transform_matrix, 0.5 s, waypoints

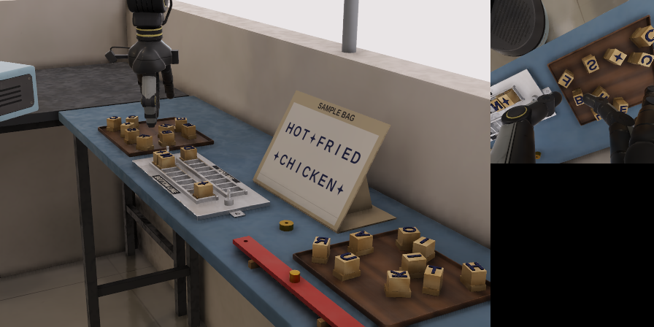R 622 -21 90, 3 2 -100, 86 51 3, 37, tips 0 -31 176, 30 124 157, 0 29 178, -30 125 157. Camera -700 -1039 535, 82 47 -33, 50 -87 0
matrix: -0.506 0.862 0.028 0.622 0.863 0.505 0.018 -0.021 0.001 0.033 -0.999 0.090; gripper: 0.037; thumb: 0.000 -0.031 0.176; index: 0.030 0.124 0.157; middle: 0.000 0.029 0.178; ring: -0.030 0.125 0.157

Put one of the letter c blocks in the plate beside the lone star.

matrix: 0.032 0.999 0.037 0.694 0.999 -0.032 0.000 0.158 0.001 0.037 -0.999 0.075; thumb: 0.000 -0.032 0.176; index: 0.030 0.125 0.157; ring: -0.030 0.124 0.157
